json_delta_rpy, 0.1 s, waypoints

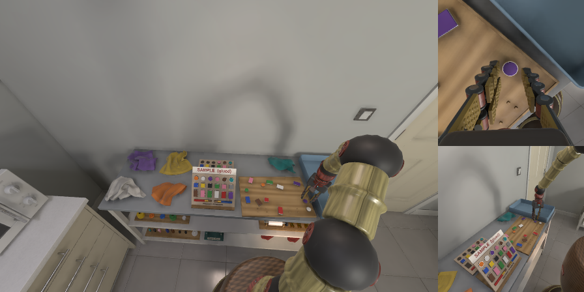R 414 -442 865, 0 0 -100, -88 -48 0, 31. Base. Camera 57 168 1743, 70 -16 -69, -22 -98 0

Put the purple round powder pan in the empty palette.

{"arm": {"position": {"x": 0.5, "y": 0.5, "z": -28.1}, "grip": 0.26}, "base": {"forward": 0.2, "left": 0.3, "turn_left": 0.0}}
